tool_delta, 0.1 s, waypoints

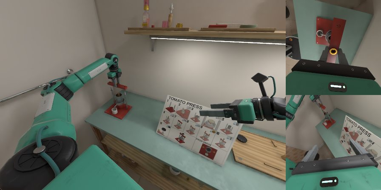R 269 273 279, -60 58 56, 78 25 57, 110. L -216 391 697, 0 100 5, 44 -4 90, 32. Base. Camera 658, 0 58 81, 100 0 0

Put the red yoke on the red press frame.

R500500499500500500500 L502500518505497500490 B500501500
